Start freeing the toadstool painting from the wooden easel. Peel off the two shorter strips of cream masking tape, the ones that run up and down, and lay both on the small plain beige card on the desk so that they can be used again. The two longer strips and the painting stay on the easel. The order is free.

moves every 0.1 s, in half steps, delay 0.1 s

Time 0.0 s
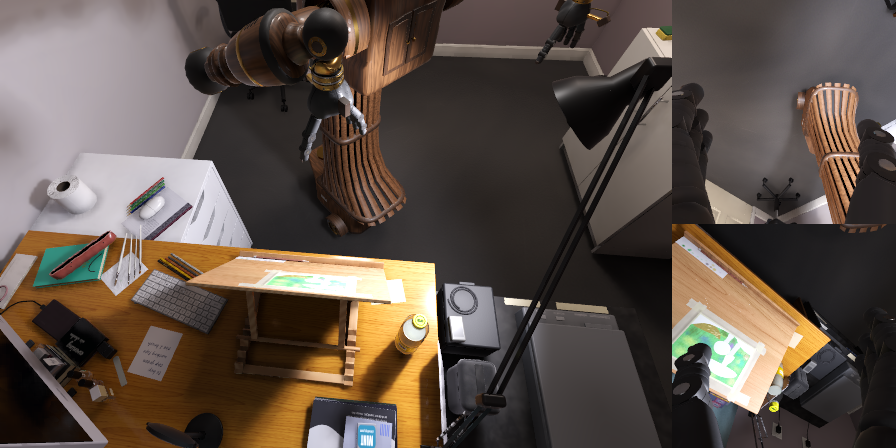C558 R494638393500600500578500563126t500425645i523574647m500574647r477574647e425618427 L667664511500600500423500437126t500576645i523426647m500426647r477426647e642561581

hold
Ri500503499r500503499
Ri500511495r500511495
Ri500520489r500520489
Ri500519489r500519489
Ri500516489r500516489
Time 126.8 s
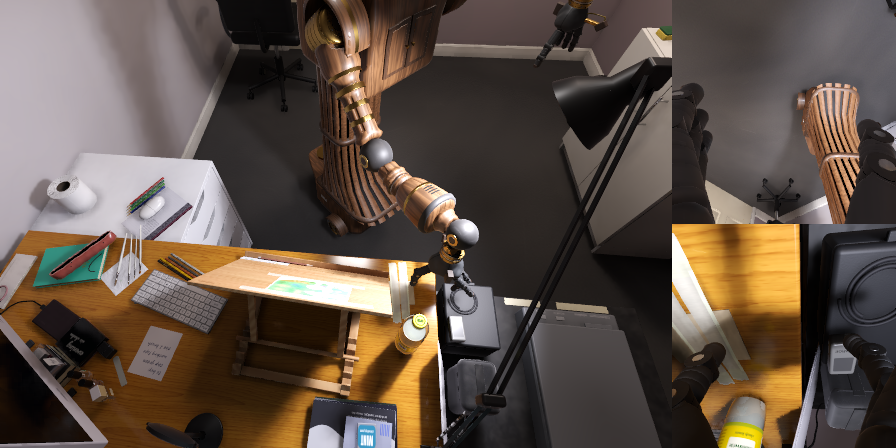C558 R567741348490598482599508489104t500438645i523602629m500560646r477602629e524691428 L667667511500600500423500437126t500576645i523426647m500426647r477426647e642564580

R492444566491500492500
R491450577491500492500
R491454586491500492500
R491460592490500495500
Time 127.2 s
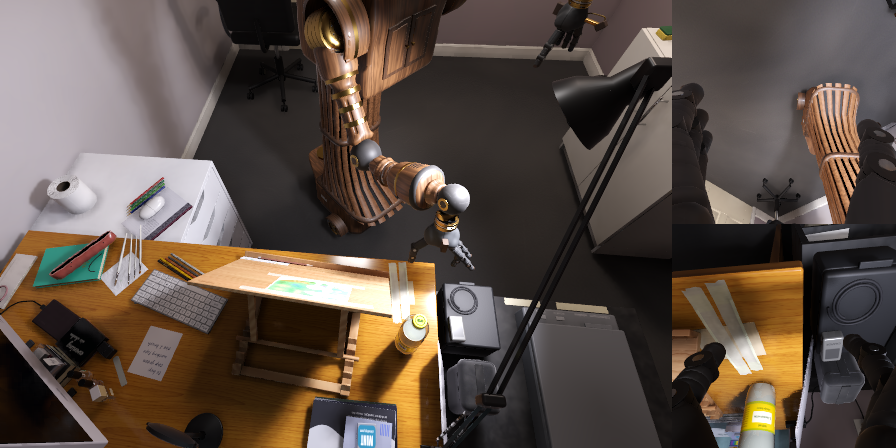C558 R565729363497597474599501489104t500438645i523602629m500560646r477602629e518703439 L667667511500600500422500437126t500576645i523426647m500426647r477426647e642564580

R489466593490502495500
R489476587490502495500
R490486573493500498500
R493492549496500498500
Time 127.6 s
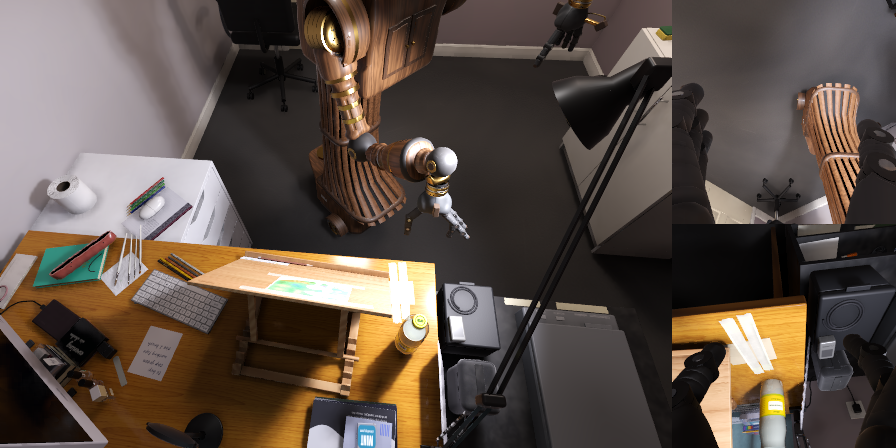C558 R563722383501594467599495489104t500438645i523602629m500560646r477602629e516712457 L667667511500600500423500437126t500576645i523426647m500426647r477426647e642564580

R497498521
hold
hold
hold
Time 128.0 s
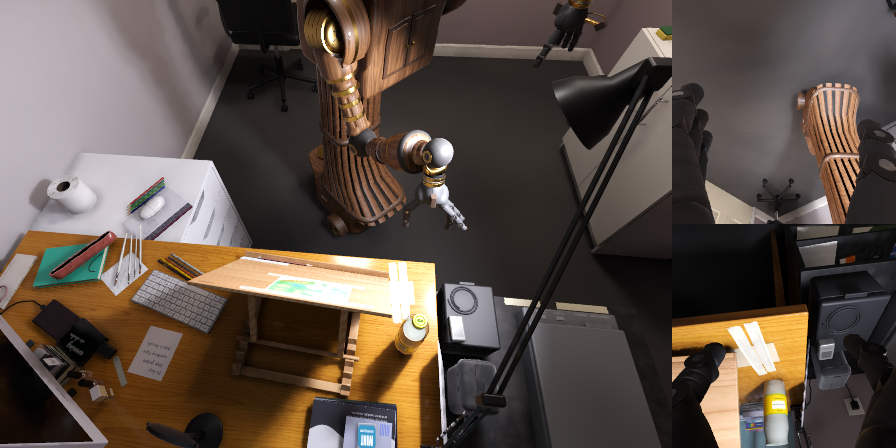C558 R562722387501594465599495489104t500438645i523602629m500560646r477602629e517714464 L667667511500600500423500437126t500576645i523426647m500426647r477426647e642564580

hold
hold
hold
hold
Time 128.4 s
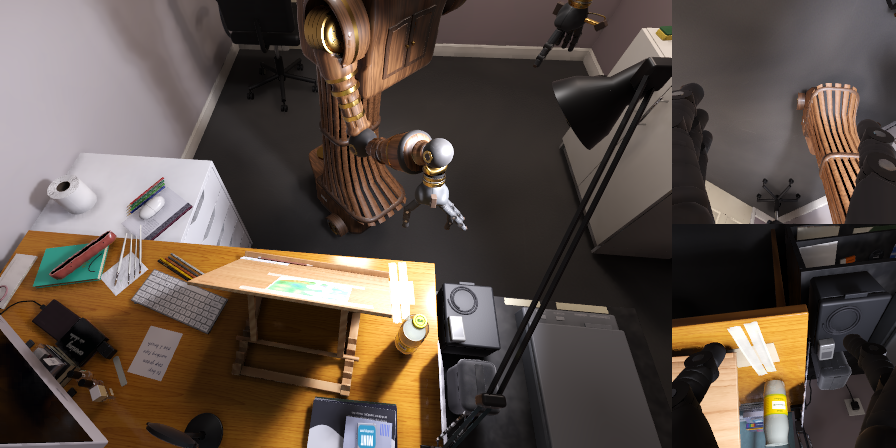C558 R562722387501594465599495489104t500438645i523602629m500560646r477602629e517714464 L667667511500600500423500437126t500576645i523426647m500426647r477426647e642564580

hold
hold
hold
hold
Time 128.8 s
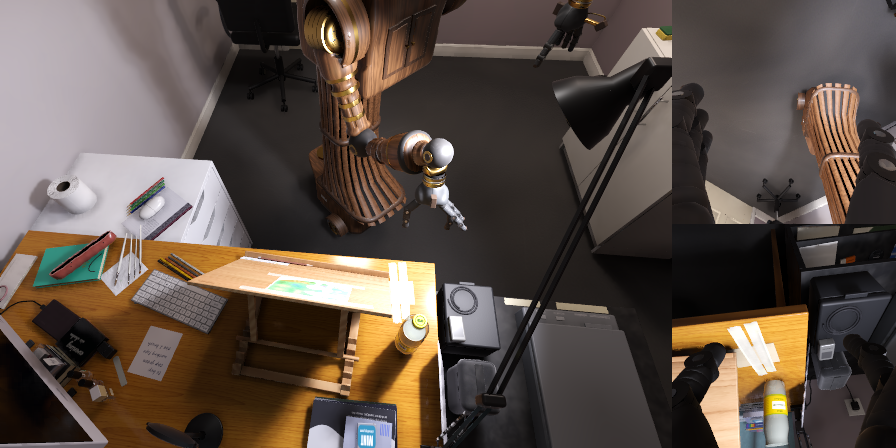C558 R562722387501594465599495489104t500438645i523602629m500560646r477602629e517714464 L667667511500600500423500437126t500576645i523426647m500426647r477426647e642564580

hold
hold
hold
hold
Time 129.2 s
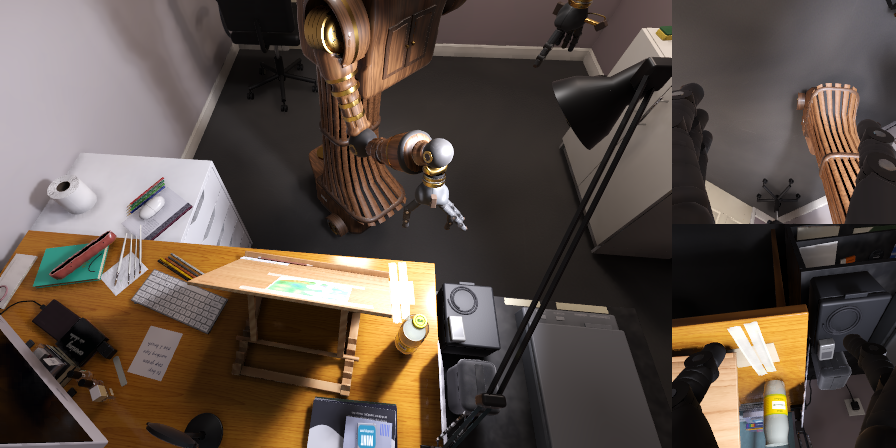C558 R562722387501594465599495489104t500438645i523602629m500560646r477602629e517714464 L667667511500600500423500437126t500576645i523426647m500426647r477426647e642564580

done
